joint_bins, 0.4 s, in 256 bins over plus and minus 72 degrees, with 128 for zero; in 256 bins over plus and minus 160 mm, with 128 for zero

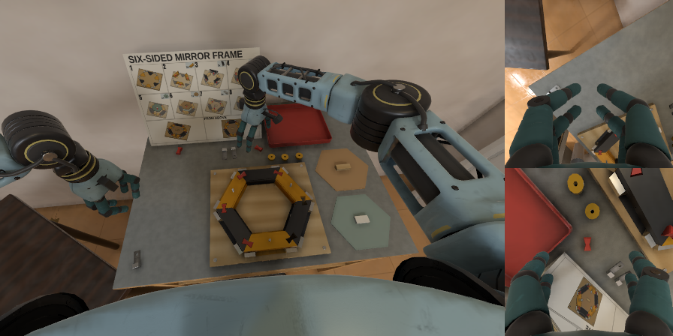R joints 84 8 -98 54 90 -79 -95, 574 -52 77, 0 0 -100, -78 63 0, 111, tips 19 -64 132, 19 64 131, -19 64 131, -19 -64 132. L joints 88 85 -94 136 -95 86 21, 339 293 140, 0 0 -100, 87 -49 0, 21, tips 19 19 131, 19 -19 131, -19 -19 131, -19 19 131. Torso joints 751. Base. Head -5 58. Camera 123 -4 586, 53 -5 -85, -9 -100 0

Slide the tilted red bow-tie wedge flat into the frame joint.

132 141 122 179 116 141 190 172 128 136 127 128 120 127 128 120 127 128 135 127 128 128 128 128 128 128 128 49 128 128 128 128 128 128 128 128 128 128 128 128 129 128 128 128 128 128
